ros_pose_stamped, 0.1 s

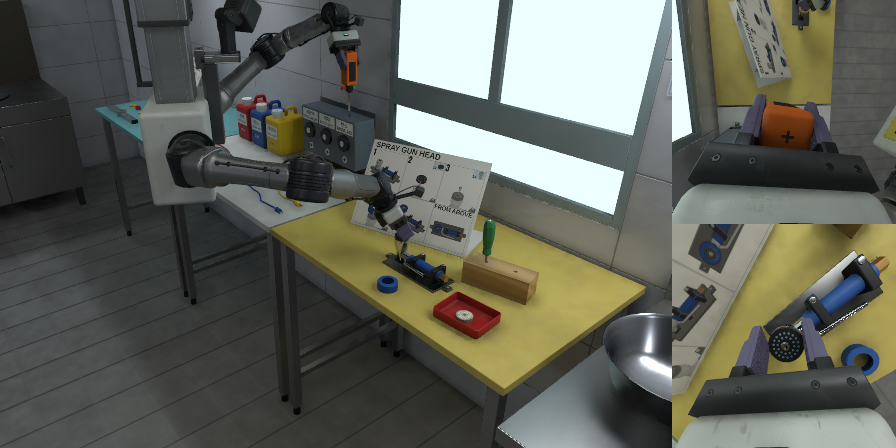R 631 -246 112, 54 -1 -84, -1 -100 0, 42. L 542 195 513, 20 -54 -82, -94 -34 0, 42. Base. Camera 227 -1651 884, 12 88 -46, 99 -15 -1
right_pose: {position: {x: 0.6307, y: -0.2464, z: 0.1121}, orientation: {x: 0.960, y: -0.006, z: 0.281, w: 0.001}}
right_gripper: {position: 0.0420}
left_pose: {position: {x: 0.5422, y: 0.1946, z: 0.5133}, orientation: {x: 0.781, y: -0.545, z: 0.248, w: 0.174}}
left_gripper: {position: 0.0418}
base: {forward: 0.0000, left: 0.0000, turn_left: 0.000}

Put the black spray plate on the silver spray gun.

right_pose: {position: {x: 0.6306, y: -0.2465, z: 0.1084}, orientation: {x: 0.960, y: -0.006, z: 0.281, w: 0.001}}
right_gripper: {position: 0.0328}
left_pose: {position: {x: 0.5423, y: 0.1948, z: 0.5143}, orientation: {x: 0.781, y: -0.545, z: 0.249, w: 0.174}}
left_gripper: {position: 0.0256}
base: {forward: 0.0001, left: 0.0000, turn_left: 0.000}
